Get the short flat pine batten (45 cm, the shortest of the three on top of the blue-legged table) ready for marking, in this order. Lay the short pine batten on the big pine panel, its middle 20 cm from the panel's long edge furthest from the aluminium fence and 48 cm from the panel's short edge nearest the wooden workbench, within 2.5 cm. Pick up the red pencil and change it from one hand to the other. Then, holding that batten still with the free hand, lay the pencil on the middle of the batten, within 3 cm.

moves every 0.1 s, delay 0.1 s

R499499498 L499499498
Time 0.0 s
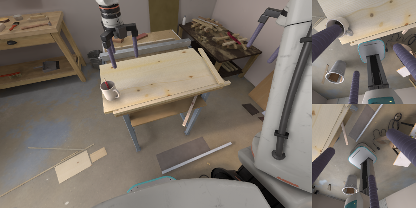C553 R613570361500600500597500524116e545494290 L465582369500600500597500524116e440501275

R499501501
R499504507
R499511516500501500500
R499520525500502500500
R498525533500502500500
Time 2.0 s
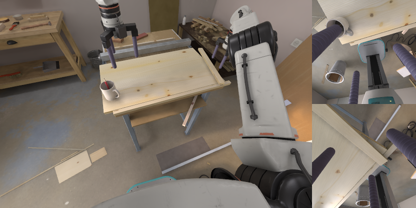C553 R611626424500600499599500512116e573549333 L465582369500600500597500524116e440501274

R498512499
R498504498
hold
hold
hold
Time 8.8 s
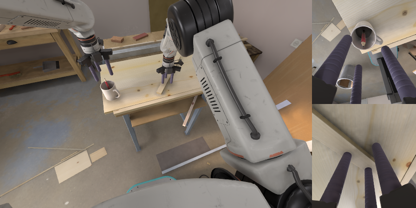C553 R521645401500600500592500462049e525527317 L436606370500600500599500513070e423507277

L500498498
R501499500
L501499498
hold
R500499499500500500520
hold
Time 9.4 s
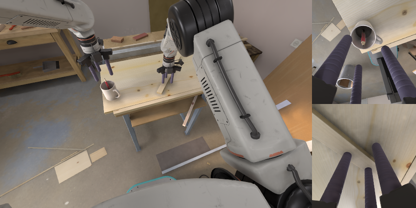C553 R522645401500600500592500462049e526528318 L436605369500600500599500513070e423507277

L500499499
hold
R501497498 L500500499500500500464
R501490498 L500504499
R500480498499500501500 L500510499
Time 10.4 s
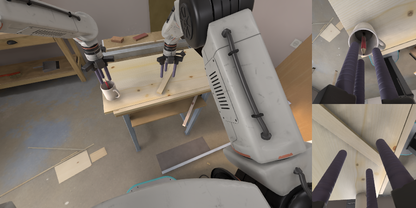C553 R520627399495599489592500462070e532522317 L436616370500600500599500513034e422510281

R496465488482500507500 L501509499
R495467487483500507500 L500503498
R496471488485500506500 L500500498500500500466
R497479491489500505500
R499488494493500503500 L500499499
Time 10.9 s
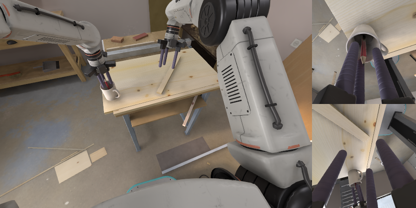C553 R517609393483590459592500462070e544527324 L436621370500600500599500514034e422512282

hold
hold
hold
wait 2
R500499498
L500499499
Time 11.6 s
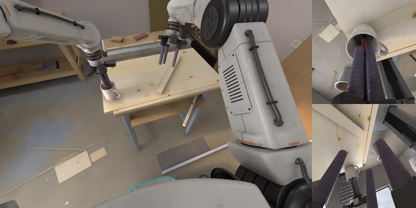C553 R517606392481587454592500462070e547530326 L436621370500600500599500514009e422512282

R499499497
hold
hold
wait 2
Le509501504
Le518499504
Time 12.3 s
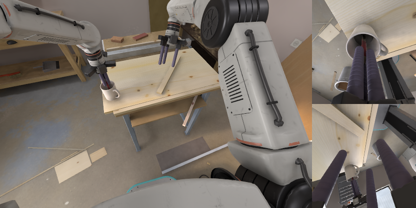C553 R516606392481587454592500462070e547530326 L436621370500600500599500514009e422512282

Le521499504
Le521500504
Le521500505
Le521501505
Le520502505
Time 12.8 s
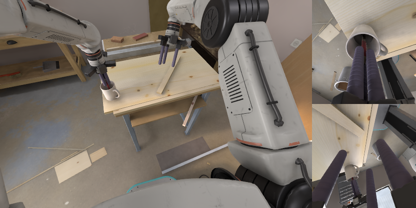C553 R516606392481587454592500462070e547530326 L436621370500600500599500514009e435509283

L500494498
L500487498
L499474499
L499460499
L502450498501500499500
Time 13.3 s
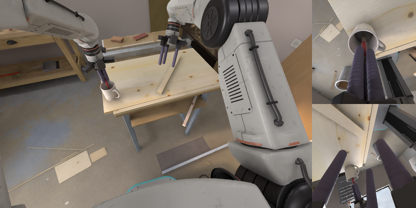C553 R516606392481587454592500462070e547530325 L436611370500600501599500514009e438505279

L506447499502500499500
L518458501506500497500
R500499498 L534474504512500495500
L543492506516500493500
L546504506517501493500
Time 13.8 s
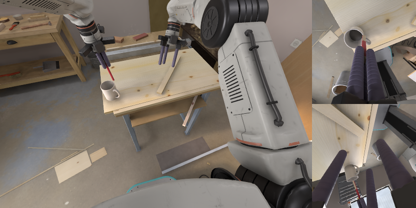C553 R516606392481587454592500462070e547530326 L447593372505599514599493513009e440498270

L546511506518501492500
L546512506518500492500
L546511505518500492500
L547511505518500493500
L546511505518500493500
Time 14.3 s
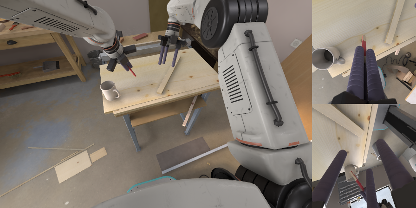C553 R516606392481587454592500462070e547530326 L472599376518588545597476508009e445493262

L545510505518501492500
L544510504517501492500
L543510504517500493500
L543509504517500493500
L542508504517500493500
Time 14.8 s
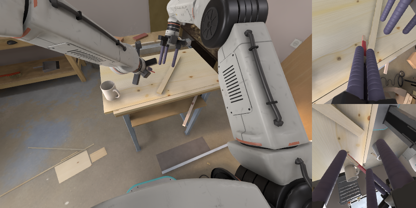C553 R516606392481587454592500462070e546530326 L499605379529564571592462496009e450497268

L534507502514500494500
L523505501509501496500
L512502500505501497500
hold
L500499498
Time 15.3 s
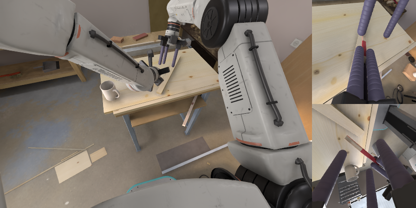C553 R516606392481587454592500462070e546530326 L510608380533550580589457490009e453501274

hold
hold
R499503496500500500475
R498508493
R496513490
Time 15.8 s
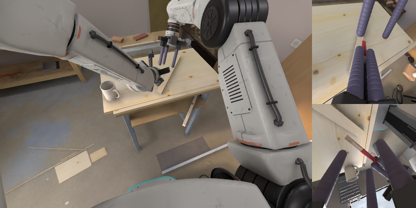C553 R516608391481587454592500462051e546529325 L510607380534550580589456490009e453502274

R495515489
R496514490
R498510492
R499504495
hold
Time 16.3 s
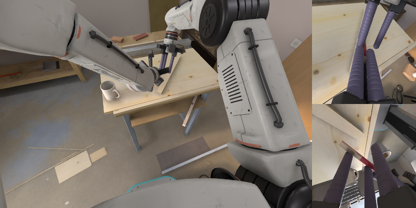C553 R514615387481587454592500462045e544528324 L510607380534550580589456490009e453502274

hold
R499499498500500500460
R499499498500500500460
R500499498500500500460
R500499498500500500477
hold
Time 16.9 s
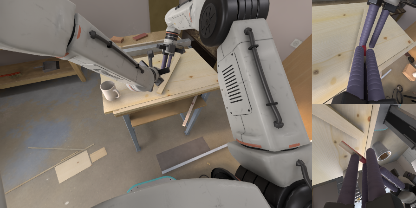C553 R514615387481587454592500462019e544528324 L510607380534550580589456490009e453502274

hold
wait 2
L499499499501500500540
L499499499501500500540
L499499499500500500540
L499499498500500500540
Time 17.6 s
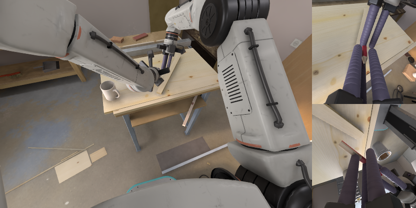C553 R515615387481587454592500462018e544527324 L510608380534549580589457489030e453502274

L499498498500500500515
hold
hold
hold
Le493504505
Le485506509
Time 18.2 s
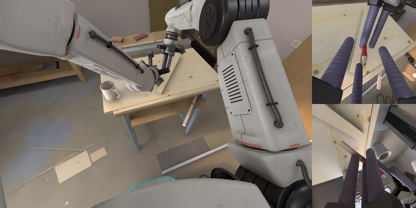C553 R515615387481587454592500462018e544528324 L510607380534550580589456489060e453502274

L499499499e481508511
Le479509511
Le478510511
Le478510511
Le478511511
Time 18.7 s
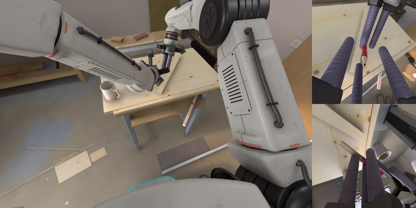C553 R515614387481587454592500462018e545527324 L510607380534550580589457490060e443504278

Le478513512
Le478514511
Re495505502 Le478515511
Le478516511
Le479517511
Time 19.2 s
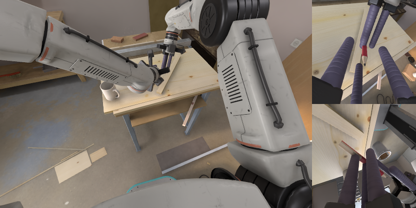C553 R515614387481587454592500461018e544527324 L510607380533550580589457490060e432510283

Le479518511
Le479520511
Le479521511
Le480522510
Le481524510
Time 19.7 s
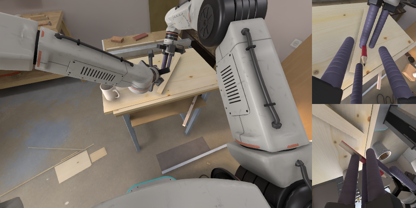C553 R515614387481587454592500462018e543527324 L510607380533550580590457490060e420518287

Le481525509
Le482525509
Le483526509
Le484527508
R500500500 L499499497500500500500e486524506
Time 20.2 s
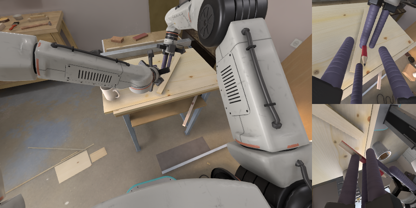C553 R515614387481587454592500462018e543528324 L510607380534550580590457490060e408533292

R502503505 L497497493e490511501
R506508512501500500500 L496498492497500502500e497499498
R511515523502500499500 L499507498492500504500e508493500
R514520533505500498500 L503516505488499505500e518494505
R515522537510500496500 L505522511485499506500e520506512
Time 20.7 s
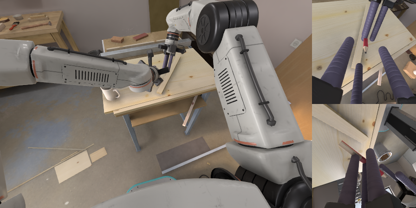C553 R517618394481587455592500462018e545535329 L509608379532555577591459492060e408533292

R515520537515500494500 L505526514483499507500e519518517
R512516533518499493500 L504527513483500507500e524519518
R511513530519499492500 L504528512484500507500e528518517
R511511529519500492500 L504531510485500506500e529521517
R511511529519500492500 L504533508488500505500
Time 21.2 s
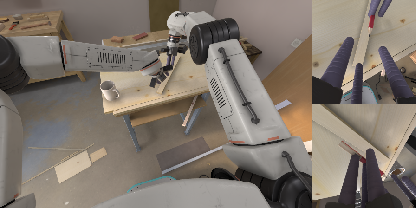C553 R525629413491597478593500462018e542544331 L512623386522579557595470504060e420539299

R510511528518499493500 L502526505493500503500
R509508525516499494500 L500517500
R506504517512500495500 L499507498
R503501509508500496500
R501499504
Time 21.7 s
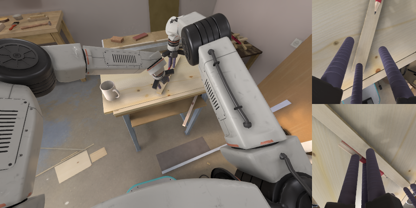C553 R530635428503600507593499463018e534542328 L513635389518587546597476508060e427547303

R501499500
R501499499501500500500
R500499498
hold
hold
